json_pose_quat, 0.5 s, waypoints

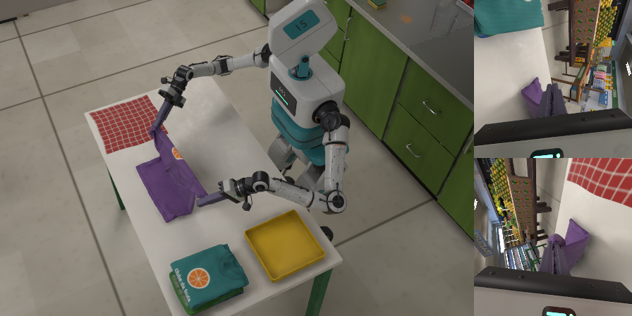R 634 -223 985, 75 46 -48, -54 1 -84, 5. L 639 239 986, 78 -38 -49, 53 0 85, 4. Base. Camera 1002 1268 2557, -29 -57 -77, -89 46 -1
{"right": {"position": [0.634, -0.223, 0.985], "rotation": [0.478, -0.680, 0.526, -0.182], "gripper": 0.005}, "left": {"position": [0.639, 0.239, 0.986], "rotation": [0.455, 0.674, 0.541, 0.216], "gripper": 0.004}, "base": [0.000, 0.000, 0.000]}

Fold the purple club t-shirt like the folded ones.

{"right": {"position": [0.565, -0.223, 0.928], "rotation": [0.437, -0.693, 0.558, -0.128], "gripper": 0.002}, "left": {"position": [0.568, 0.239, 0.928], "rotation": [0.410, 0.688, 0.576, 0.164], "gripper": 0.000}}
